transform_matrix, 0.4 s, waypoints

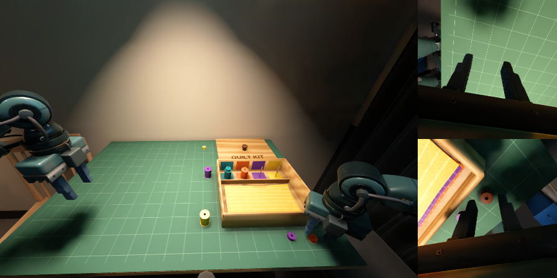R 310 -306 836, 0 0 -100, -57 -82 0, 33. L 373 335 966, -1 0 -100, 100 1 -1, 44. Base. Head -1 31. Camera 119 -1 1260, 86 -1 -52, -2 -100 0
right matrix: 0.824 -0.567 -0.002 0.310 -0.567 -0.824 -0.003 -0.306 0.000 0.003 -1.000 0.836; gripper: 0.033
left matrix: -0.011 1.000 -0.009 0.373 1.000 0.011 0.003 0.335 0.003 -0.009 -1.000 0.966; gripper: 0.044
base: 0.000 0.000 0.000
head: -0.015 0.542

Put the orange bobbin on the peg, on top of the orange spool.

right matrix: 0.824 -0.567 -0.002 0.311 -0.567 -0.824 -0.002 -0.305 0.000 0.003 -1.000 0.813
